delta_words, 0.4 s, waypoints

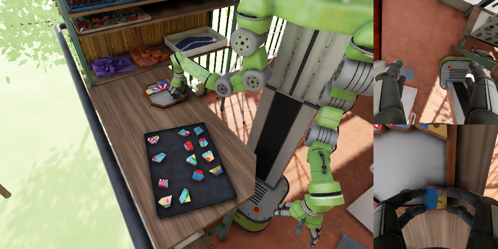R -50 849 1078, 0 100 0, 89 0 46, 37, tips 18 -28 131, 18 26 131, -18 27 131, -18 -27 131. L 390 833 291, 0 100 0, -73 0 68, 126, tips 18 74 147, 18 -74 147, -18 -74 147, -18 74 147. Base. Camera 872, -1 72 70, 100 1 0

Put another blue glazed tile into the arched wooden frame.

R right 1 down 8 close 15t500508496i501487494m501486494r501515494 L right 0 B500500500
